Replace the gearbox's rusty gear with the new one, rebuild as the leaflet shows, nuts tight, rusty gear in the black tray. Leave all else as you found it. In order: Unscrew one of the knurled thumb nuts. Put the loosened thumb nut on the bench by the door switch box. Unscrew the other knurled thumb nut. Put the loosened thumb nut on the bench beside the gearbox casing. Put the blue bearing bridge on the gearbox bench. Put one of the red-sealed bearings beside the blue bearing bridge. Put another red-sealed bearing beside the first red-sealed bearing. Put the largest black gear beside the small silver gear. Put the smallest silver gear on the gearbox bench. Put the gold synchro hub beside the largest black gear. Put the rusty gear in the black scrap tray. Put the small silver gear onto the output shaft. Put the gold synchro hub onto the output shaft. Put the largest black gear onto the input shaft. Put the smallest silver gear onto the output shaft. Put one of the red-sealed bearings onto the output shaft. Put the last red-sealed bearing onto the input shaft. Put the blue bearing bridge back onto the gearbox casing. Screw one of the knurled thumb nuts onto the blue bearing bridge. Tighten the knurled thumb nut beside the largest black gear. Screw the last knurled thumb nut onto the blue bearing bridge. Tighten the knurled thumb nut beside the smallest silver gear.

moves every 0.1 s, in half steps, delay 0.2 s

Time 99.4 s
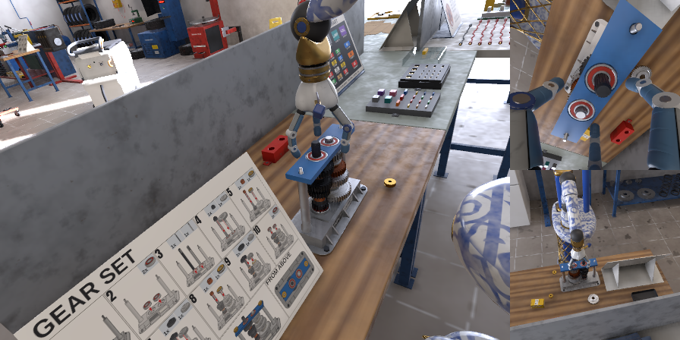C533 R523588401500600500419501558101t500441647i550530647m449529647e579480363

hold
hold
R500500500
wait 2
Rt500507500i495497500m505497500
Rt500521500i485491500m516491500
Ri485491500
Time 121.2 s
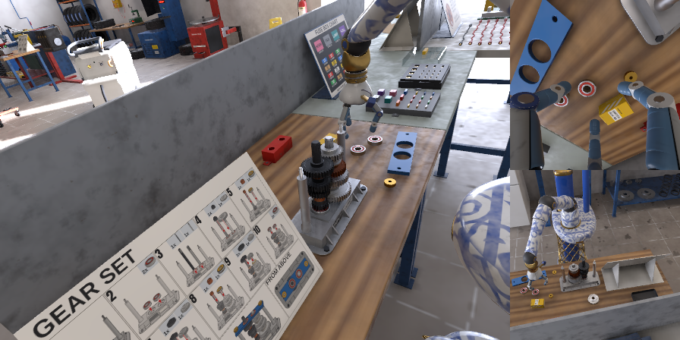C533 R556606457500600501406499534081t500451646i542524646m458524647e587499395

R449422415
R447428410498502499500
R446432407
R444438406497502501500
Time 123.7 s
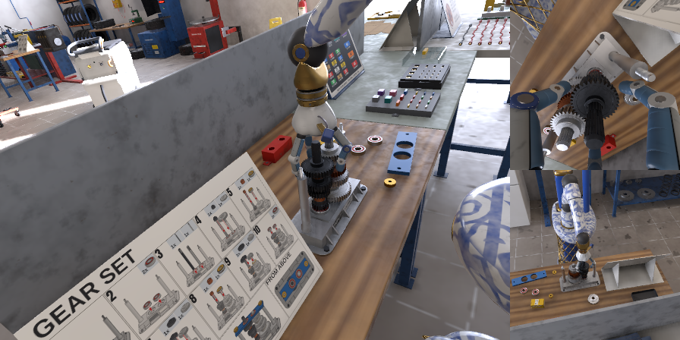C533 R520595393500600500407500538077t500454647i540523647m459523647e576482362

Rt500505500i495498500m505498500
Rt500505500i495497500m505497500
Rt500505500i495497500m505497500
Rt500504499i495497499m505497499
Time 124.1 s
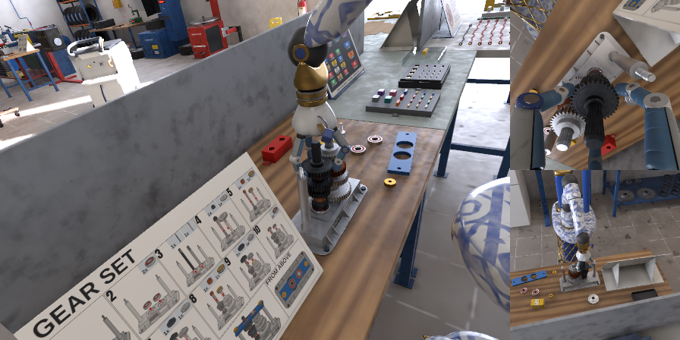C533 R520595393500600500407500538065t500460647i535520647m464521647e576482362

Rt500512497i484491495m516491495
Rt500520494i474485490m526485490
Rt500523493i471483488m529483488
Ri472484488m528484489
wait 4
R500496500
hold
hold
hold
R500482500
R500464500
R500442500
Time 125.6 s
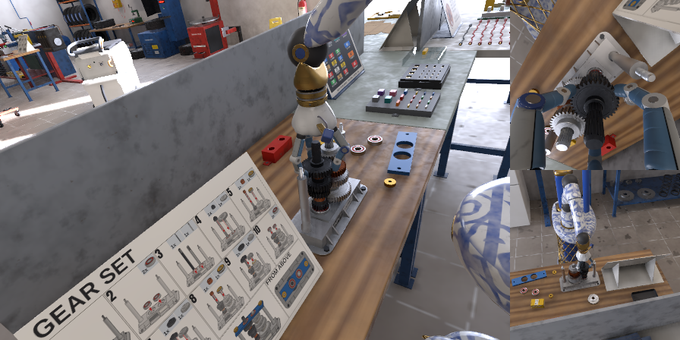C533 R520595393500600500407501538062t500461646i533519646m466520646e576481361

R500426500
R500422500
R499424502
R495438511500502500500
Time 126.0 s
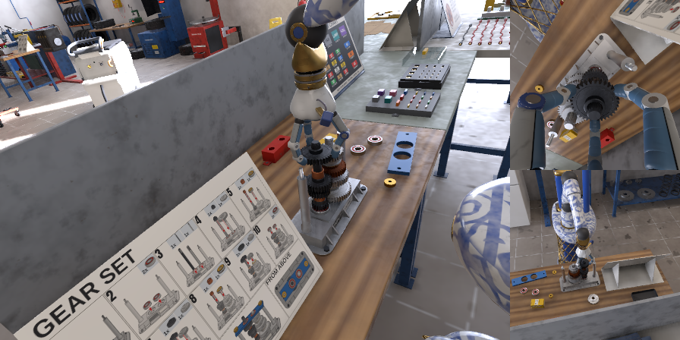C533 R520582393500600500407500538062t500461646i533519646m466520646e582477358

R489458526500504500500
R474494554500510500500
R462528579500516500500
R458558588500528500500
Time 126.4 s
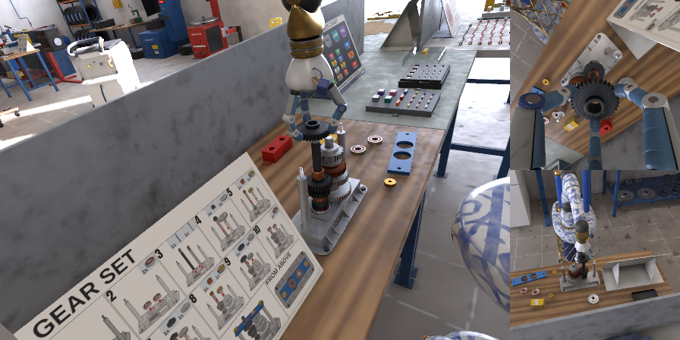C533 R519571397500600500408500540062t500461646i533519646m466520646e581478359

R458578587500542500500
R462594577502554501500
R469606567504560502500
R474616554504562502500
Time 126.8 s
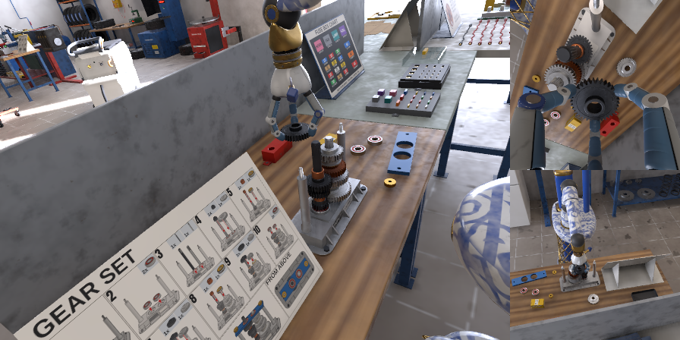C533 R510585415501600499420502561062t500461646i533519646m466520646e567492372

R478620545503556503500
R484624532503544503500
R491624522502534501500
R495608511502522501500
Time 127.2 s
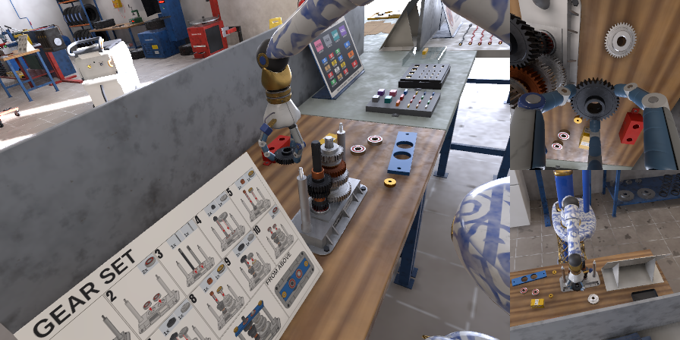C533 R504609426500600499452501588062t500461646i533519646m466520646e556510380

R498584504
R500556500503504503500
R500532500
R500514500
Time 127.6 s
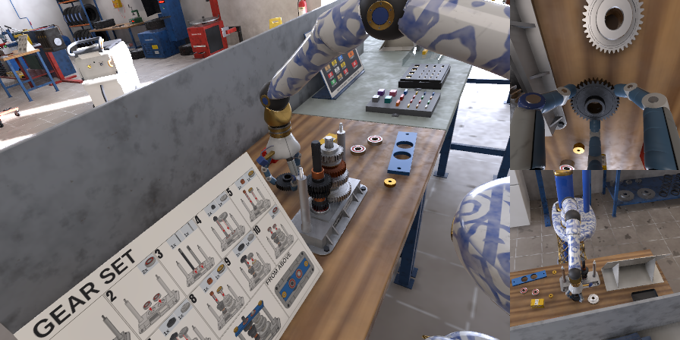C533 R503631428501600499464501593062t500461646i533519646m466520646e552522383

R501502498500500500500t500522493m529485489
hold
hold
R502498501
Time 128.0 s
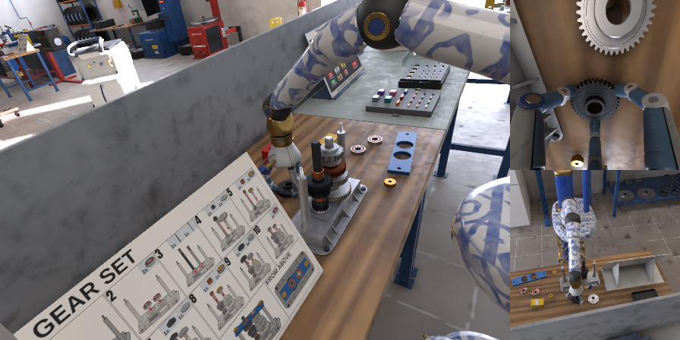C533 R503634428500600500465500594062t500461646i534519646m466520646e552523383

R502502501
R500504500
R500496500
hold
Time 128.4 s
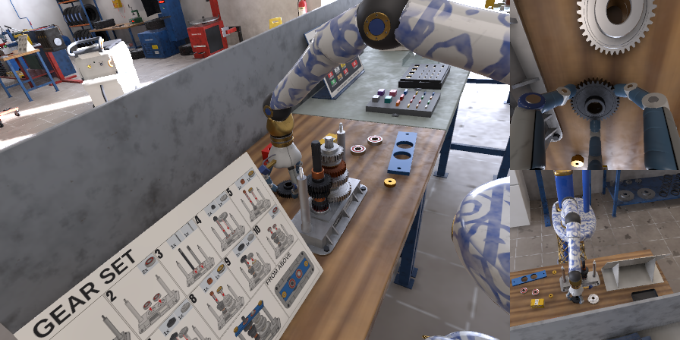C533 R503634428500600500465500594062t500461646i534519646m466520646e552524383

hold
Ri472485489m528485489
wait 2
R500498500t500517495i478489492m522488492
Rt500506499i492496499m508496499
R501496498t500499500i501500500m499500500
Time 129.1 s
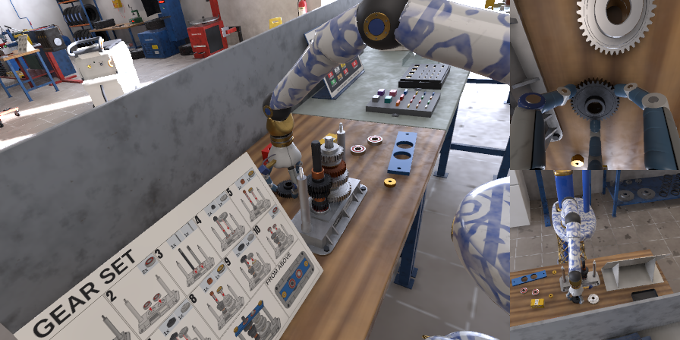C533 R503634428500600500465500594062t500461646i534519646m466520646e552524383

R500492500t500499500i501500500m499501500
R500480500t500498500i501500500m499501500
R501462498t500498500i501501500m499501500
R503430497500496500500t500495500i504503500m496502500
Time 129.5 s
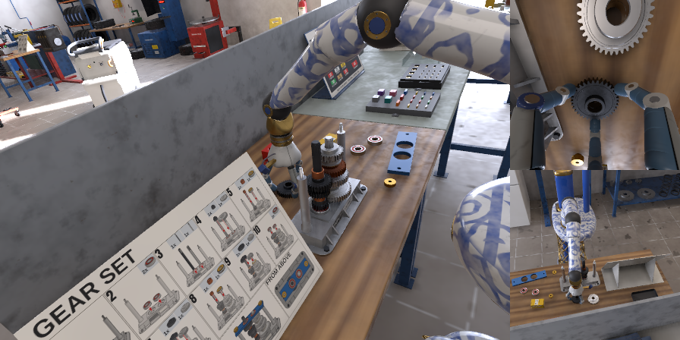C533 R503632428500600500465500594066t500459647i535520647m464521647e552522383

R506400496500490500500
R512378492500478500500
R519370486499466497500i502501500
R530372476499452497500
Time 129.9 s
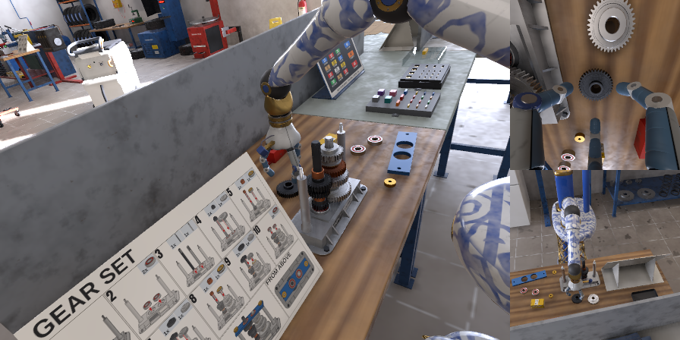C533 R504613427499600501457499590075t500455646i539523647m461523647e557509379

R543378466499444497500
R557386455499442497500
R568402444499448497500
R580430436498460499500
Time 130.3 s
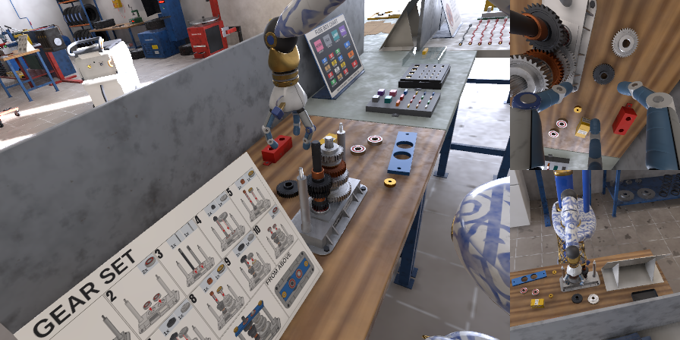C533 R513587420499600501427499568076t500454646i540523647m460523647e570491372

R582460435496472498500
R563500451497484497500
R536536472497492497500
R514564488
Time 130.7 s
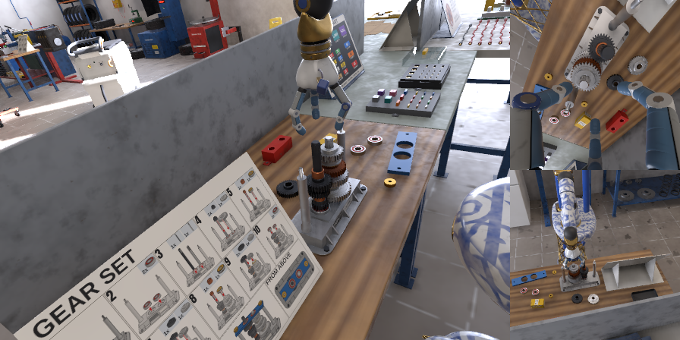C533 R528578408499600501414498551076t500454646i540523647m460523647e584478362

R506574496
R503562499
R500542500
R500522500
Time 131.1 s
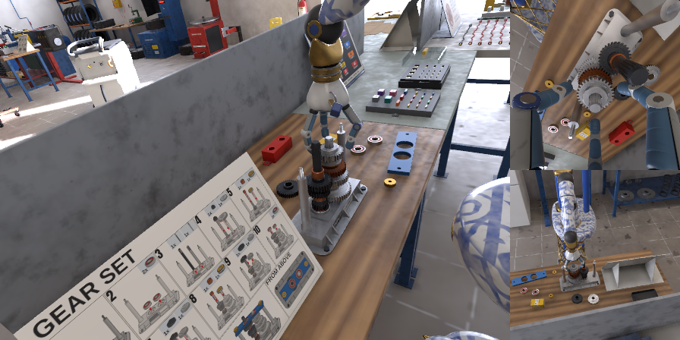C533 R530593407500600500413500550076t500454646i540523647m460523647e580481365

hold
hold
hold
Rt500505500i496497500m504497500
hold
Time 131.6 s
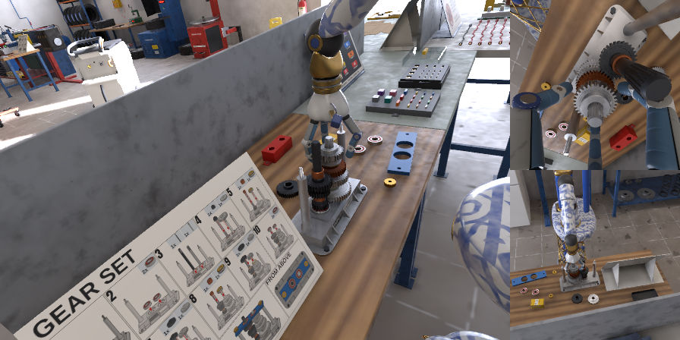C533 R530595407500600500413500550076t500454646i540523647m460523647e579482366

Rt500505500i495497500m504497500
Rt500505500i495498500m505497500
Rt500505500i495498500m505497500
Rt500505500i495497500m505497500
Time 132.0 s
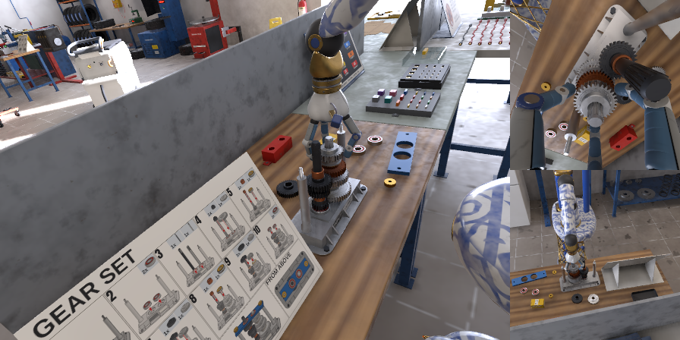C533 R530595407500600500413500550065t500460647i535520647m465520647e579482366

Rt500505500i495497500m505497500
Rt500501500i499499500m501500500
Rt500508497i489493496m511494496
Rt500517494i478487491m522488491
Rt500523492i471483487m529483487
Ri472484487m528484487
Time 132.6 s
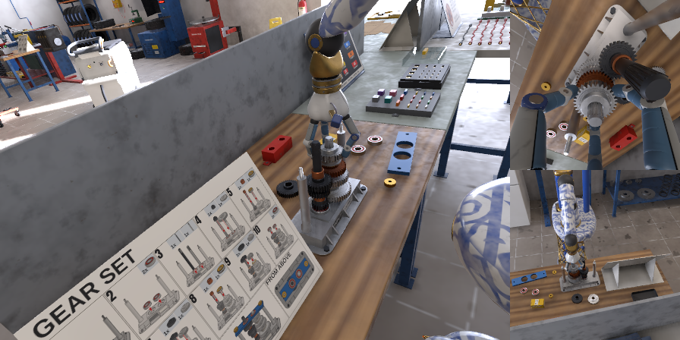C533 R530595407500600500413500550055t500465646i531518646m469518646e579482366

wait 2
R500484500
R500466500
R500444500
R502430501
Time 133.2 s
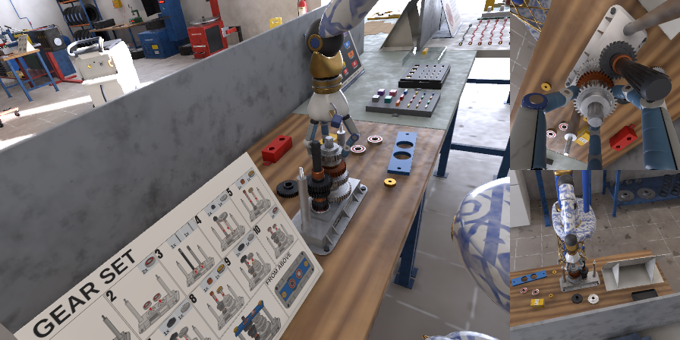C533 R530593407500600500413500550054t500466646i531518646m469517646e580481365

R505428504
R510436513
R528450540500498500500
R551470568500496500500
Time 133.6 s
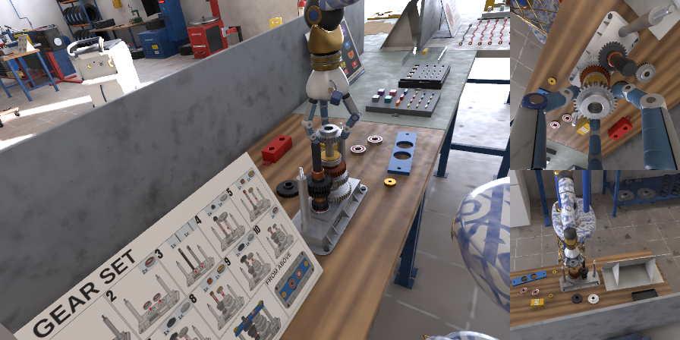C533 R531580407500600500413500549054t500466646i531518646m469518646e585477361

R567496588500494500500
R571522594500494500500
R566548589501492498500
R563570581501488498500
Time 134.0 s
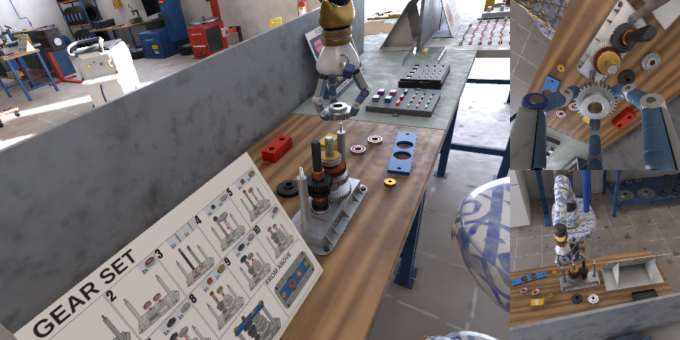C533 R541576422500600500411500546054t500466646i531518646m470518646e589478368

R553590569502486501500
R542602555502486501500
R532610542503488499500
R523616532503490499500
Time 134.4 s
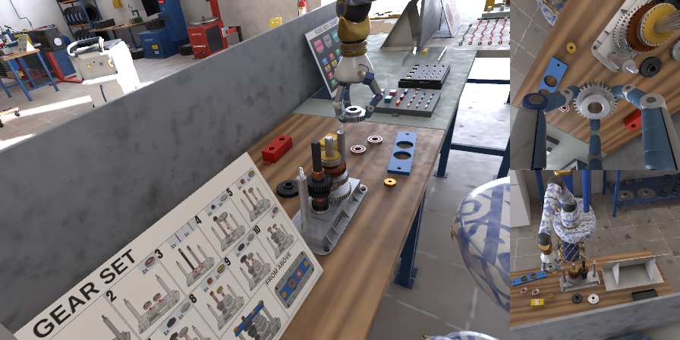C533 R553592438500600499408500539054t500466646i530518646m469517646e588487382

R517622522502492501500
R510618513502494501500
R507602505502496501500
R502580501
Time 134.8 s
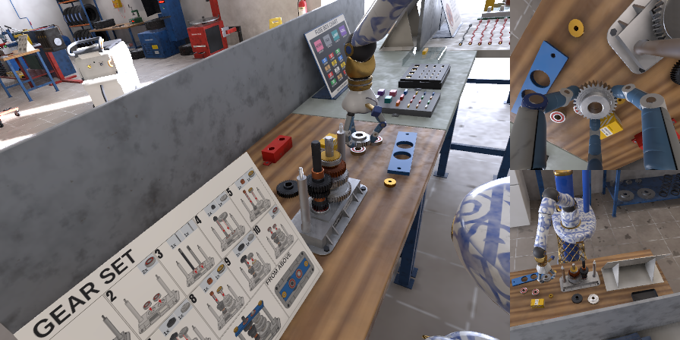C533 R558617445500600499405500532054t500466646i530518646m469518646e585500395

R498552499
R498530499
R499512497
hold
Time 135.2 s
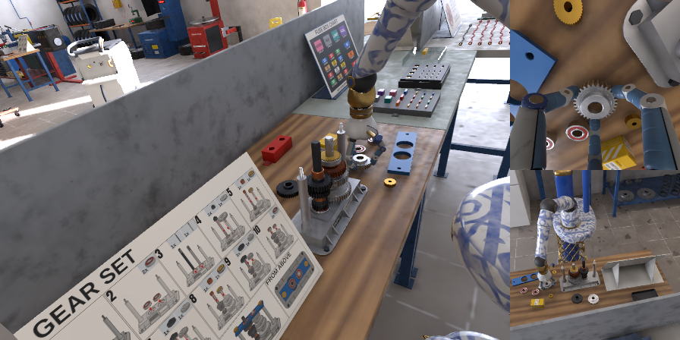C533 R558633446500600500405500531054t500466646i530518646m469518646e583508400

hold
Ri473483487m527485488
hold
R500502500
R500506500
R500498500
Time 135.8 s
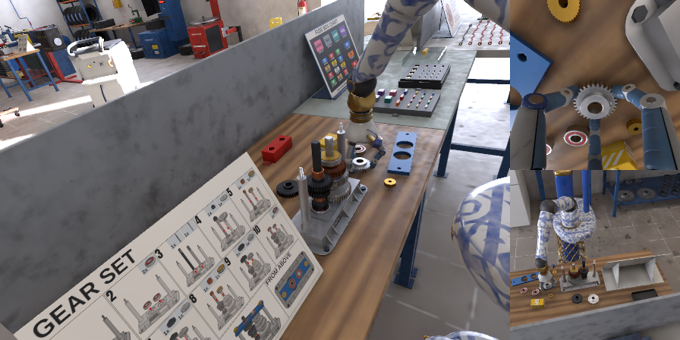C533 R558634446499600500405499531054t500466646i530518646m469517646e583508400

hold
hold
hold
hold
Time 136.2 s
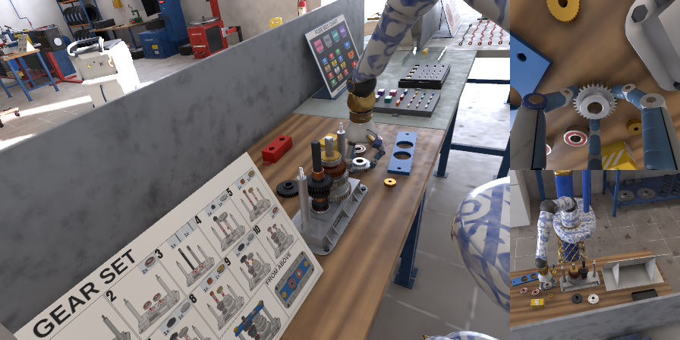C533 R558634446500600500405500531054t500466646i530518646m469517646e583508400

hold
R500496500t500517494i479486491m523488491
R500498500t500507499i491494498m509495498
R501496498t500499500i500501500m499500500
R501492498t500499500i500501500m499500500
R500480500t500499500i501501500m499501500
R500462500t500498500i501500500m499501500
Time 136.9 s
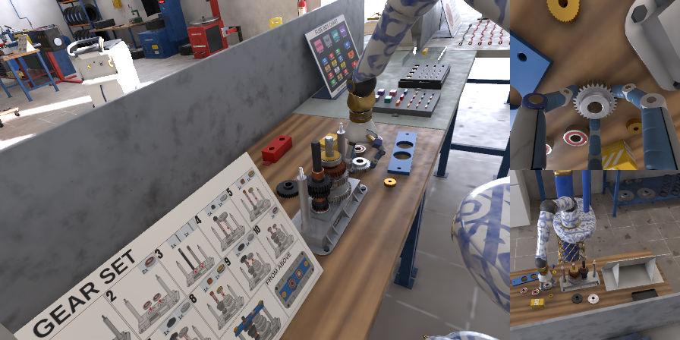C533 R558634445500600500405500531057t500464647i532519647m468518647e583508400

R498428499t500495500i504502500m496502500
R497398497500502500500m496502500
R493380491500506500500m497502500
R487370484498508499500t500498500i502501500
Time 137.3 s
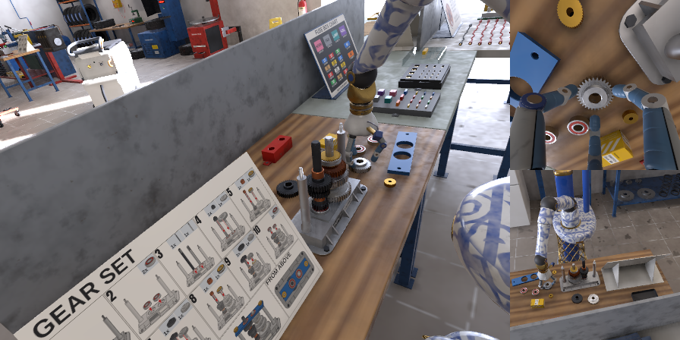C533 R558623445499600501405499531063t500460647i534520647m466519647e585499394

R479370473498512499500
R471374461498516499500i501500500
R459388443498520499500
R446404429498520499500
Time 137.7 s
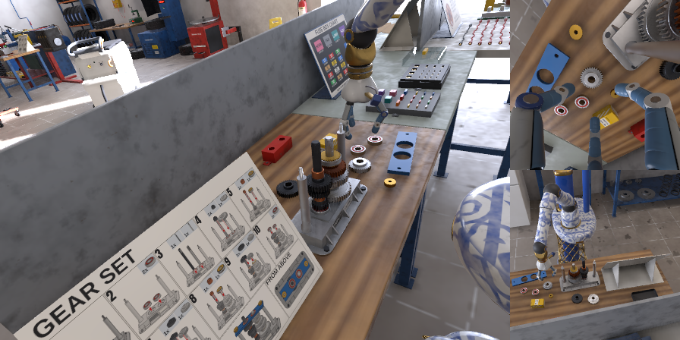C533 R555596441499600501407499538068t500458646i536521647m464521647e588486380

R433428412498518499500
R427456401498516499500
R424492398498514499500
R428520404498510499500
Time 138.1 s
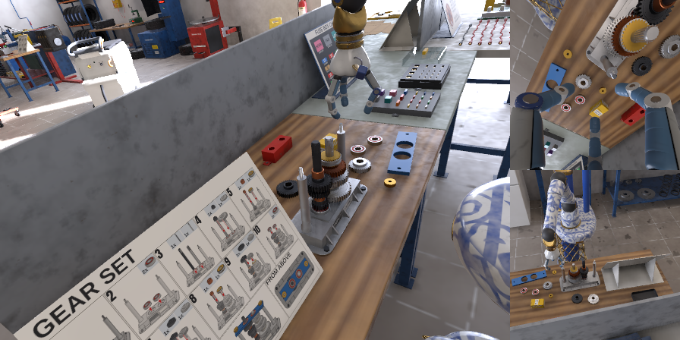C533 R542577422500600501414500551068t500458646i536521647m464521647e588478366

R448544430
R469558461499502502500
R487570484
R498576495
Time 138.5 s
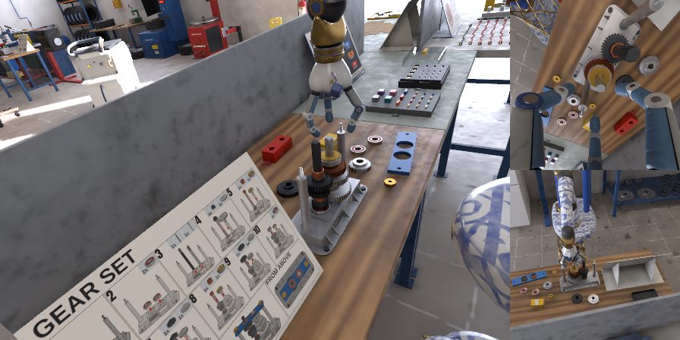C533 R530585407501600501417500555068t500458646i536521647m464521647e582479363

R500562500
R500544500
R500520500
R500506500
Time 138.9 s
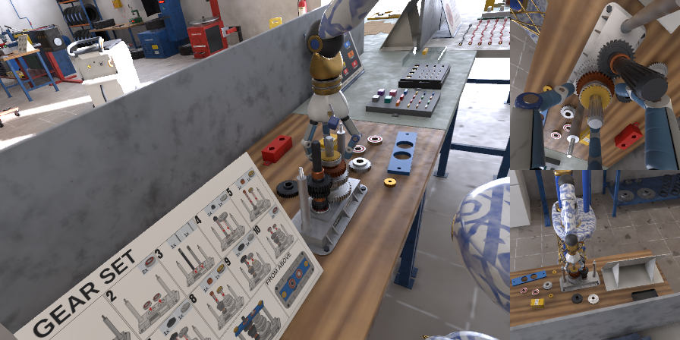C533 R530598406500600500417500555068t500458646i536521647m464521647e577483367

R502500501500500500500
hold
hold
hold
Rt500505500i496497500m504497500
